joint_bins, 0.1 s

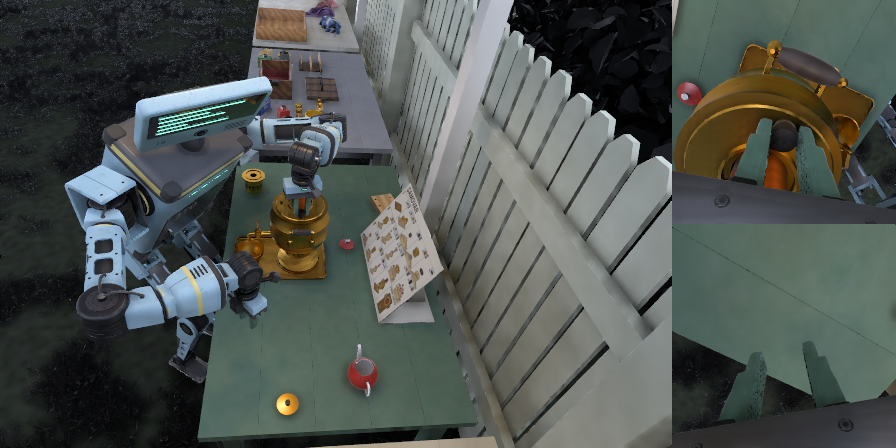R joints 121 47 -95 114 -92 86 -10, 469 -203 152, 0 0 -100, 97 -22 0, 34. L joints 129 37 -78 118 103 -101 -142, 419 135 288, 0 0 -100, -70 -71 0, 23. Torso joints 353. Base. Camera 942 -732 1155, -31 68 -67, 87 49 9

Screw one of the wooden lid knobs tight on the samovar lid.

128 128 128 128 128 128 128 79 127 128 129 128 128 127 120 0 128 128 128 128
